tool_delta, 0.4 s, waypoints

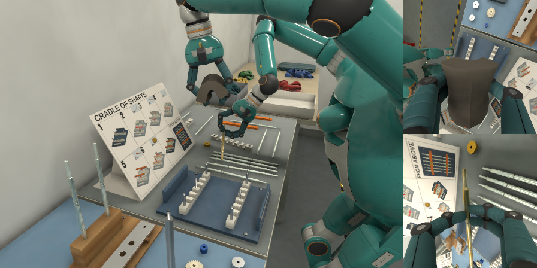R 88 426 890, -61 79 0, 79 61 -8, 3, tips 0 -14 130, 12 6 131, -12 6 131. L 33 206 632, 23 97 -5, -97 24 10, 24, tips 0 22 146, 12 -20 147, -12 -19 147. Base. Camera 554, 0 43 90, 100 -1 0

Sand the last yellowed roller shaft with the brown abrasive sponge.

R500500500500500500497t500518487i500486490m500485490 L461510605512498501496t500498499i500502499m500502499 B500500500
